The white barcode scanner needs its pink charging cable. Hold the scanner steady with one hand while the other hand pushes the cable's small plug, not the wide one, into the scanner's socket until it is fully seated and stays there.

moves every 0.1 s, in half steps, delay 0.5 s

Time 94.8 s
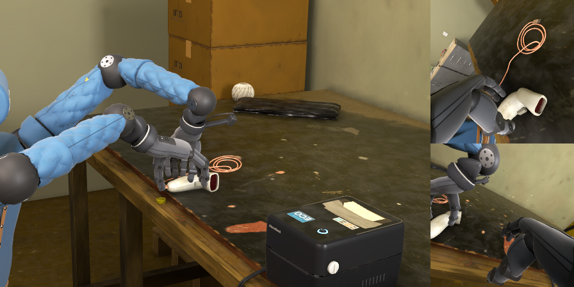C518 R484646634518596522596478520076t516500623i528593625m506593624r483593621e409616553 L484659687494597478543482411055t517489624i527418625m506418625r484418621e434600719

L472462526500530500500e470488522
L476464522500528500500e471486516
L481470517500522500500e479490510
L485478511500516500500e487494507
L492488505502508500500
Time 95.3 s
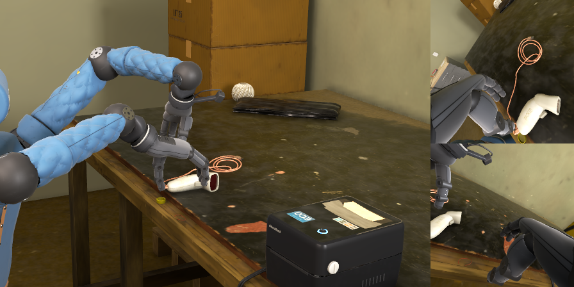C518 R484646634518596522596478520076t516500623i528593625m506593624r483593621e409616553 L478645693489597480518482403055t517489624i527418625m506418625r484418621e426596726

hold
L496498498500500500500
hold
hold
hold
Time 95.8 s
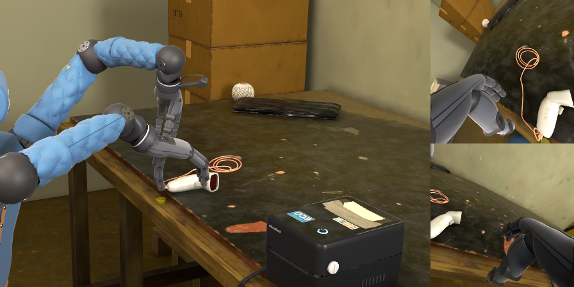C518 R484646634518596522596478520076t516500623i528593625m506593624r483593621e409616553 L473637699484597483494482402055t517489624i527418625m506418625r484418621e418592732

hold
hold
hold
hold
hold
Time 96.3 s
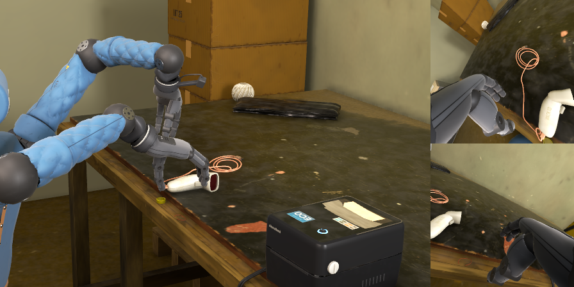C518 R484646634518596522596478520076t516500623i528593625m506593624r483593621e409616553 L472637700484597484494482402055t517489624i527418625m506418625r484418621e418592732

hold
hold
hold
hold
hold
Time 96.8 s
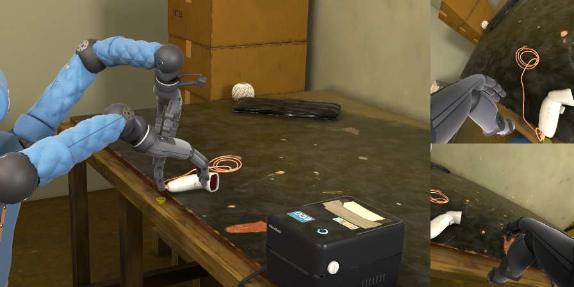C518 R484646634518596522596478520076t516500623i528593625m506593624r483593621e409616553 L472637700484597484494482402055t517489624i527418625m506418625r484418621e418592732

hold
hold
hold
hold
hold
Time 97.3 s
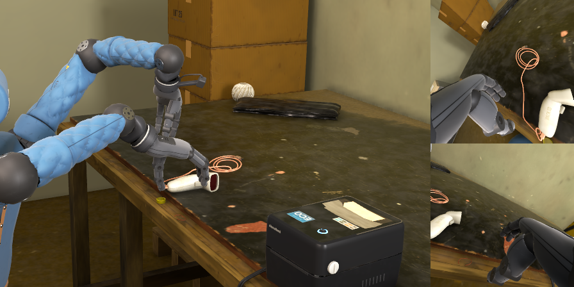C518 R484646634518596522596478520076t516500623i528593625m506593624r483593621e409616553 L472637700484597484494482402055t517489624i527418625m506418625r484418621e418592732

done
